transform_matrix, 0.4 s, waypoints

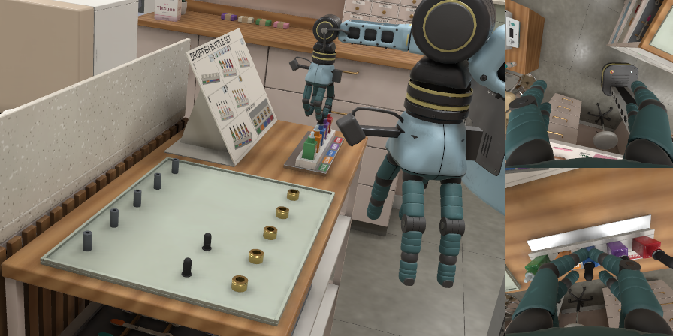R 265 -638 977, 0 0 -100, -51 -86 0, 0, tips 19 -7 131, 19 7 131, -19 23 131, -19 -23 131. L 358 402 1162, 0 0 -100, 0 -100 0, 112, tips 19 66 131, 19 -66 131, -19 -66 131, -19 66 131. Base. Camera 585 973 1459, -10 -92 -38, -99 6 10
right matrix: 0.857 -0.515 -0.005 0.265 -0.515 -0.857 0.004 -0.638 -0.006 -0.001 -1.000 0.977; gripper: 0.000; thumb: 0.019 -0.007 0.131; index: 0.019 0.007 0.131; middle: -0.019 0.023 0.131; ring: -0.019 -0.023 0.131
left matrix: 1.000 0.001 -0.002 0.358 0.001 -1.000 0.001 0.402 -0.002 -0.001 -1.000 1.162; gripper: 0.112; thumb: 0.019 0.066 0.131; index: 0.019 -0.066 0.131; middle: -0.019 -0.066 0.131; ring: -0.019 0.066 0.131
base: 0.000 0.000 0.000

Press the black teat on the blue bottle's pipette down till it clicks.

right matrix: 0.858 -0.514 -0.001 0.265 -0.514 -0.858 -0.001 -0.639 0.000 0.001 -1.000 0.968; thumb: 0.019 -0.006 0.130; index: 0.019 0.006 0.130; middle: -0.019 0.023 0.132
left matrix: 1.000 0.001 -0.002 0.358 0.001 -1.000 0.000 0.403 -0.002 0.000 -1.000 1.162
